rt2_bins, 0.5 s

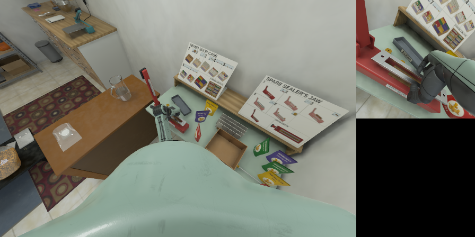R 610 -24 830, 0 0 -100, 68 -73 0, 24, tips 22 26 129, 22 85 130, 8 54 76, -13 52 67. Camera 98 -8 1644, 51 -6 -86, -12 -99 0

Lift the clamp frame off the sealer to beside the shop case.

0 128 128 133 128 128 128 235 128 128 128 128 128 128 128 128 128 128 128 128
